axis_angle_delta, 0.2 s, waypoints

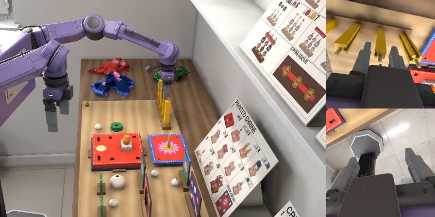R 390 -277 341, 0 0 -100, 0 -100 0, 94. L 663 334 146, 0 0 -100, 26 -96 0, 38. Base. Camera 798 -1315 1012, -7 87 -50, 99 12 6

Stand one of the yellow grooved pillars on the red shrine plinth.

right position: 0.0 0.0 0.0
left position: 0.0 0.0 -0.5; rotation: 0.36 -0.92 -0.12 0.1
